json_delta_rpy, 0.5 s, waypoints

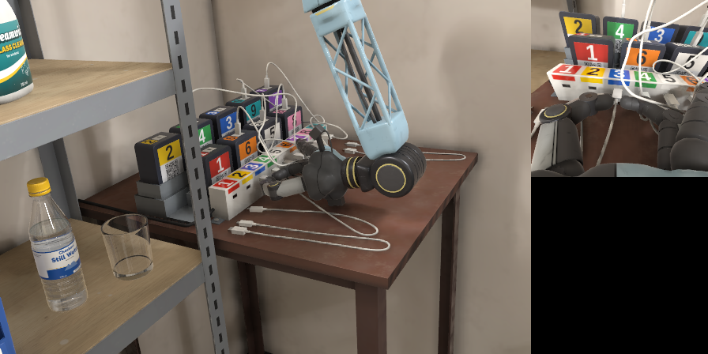R 680 -141 43, 98 -10 -20, -10 -99 4, 9, tips 0 -21 157, 30 126 156, 0 11 158, -30 125 157. Base. Camera 191 822 484, 43 -82 -37, -90 -43 -9

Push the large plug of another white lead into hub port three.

{"arm": {"position": {"x": -1.0, "y": 0.7, "z": 0.2}, "rotation": {"roll": 0.2, "pitch": -0.6, "yaw": 1.1}, "grip": 0.00, "thumb": {"thumb_x": 0.0, "thumb_y": 9.4, "thumb_z": -2.2}, "index": {"index_x": 0.0, "index_y": 1.8, "index_z": -1.9}, "middle": {"middle_x": 0.0, "middle_y": -11.1, "middle_z": -5.7}, "ring": {"ring_x": 0.0, "ring_y": -0.4, "ring_z": -0.2}}, "base": {"forward": 0.4, "left": 0.0, "turn_left": 0.0}}
